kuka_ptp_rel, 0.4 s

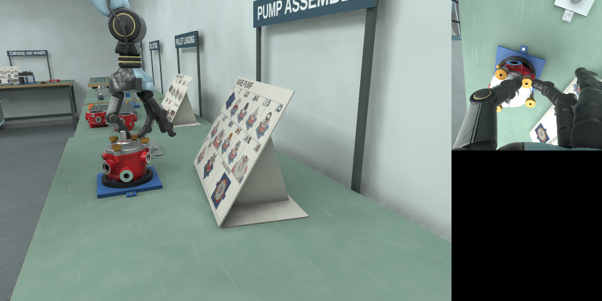R joints 0 21 -17 127 8 36 -32, 526 -133 129, -5 -1 -100, 99 14 -5, 17, tips 0 -21 175, 30 101 173, 0 19 177, -30 101 174. Torso joints 529. Base. Camera 378 -1063 338, 40 87 -28, 91 -42 -2

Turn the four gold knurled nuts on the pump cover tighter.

PTP_REL {A1 -1.54, A2 0.24, A3 -2.16, A4 -0.07, A5 2.26, A6 0.37, A7 8.88}
GRIP(1.5)
SET_index({index_x 0.0, index_y -4.6, index_z 2.4})
SET_ring({ring_x 0.0, ring_y -2.1, ring_z -0.2})
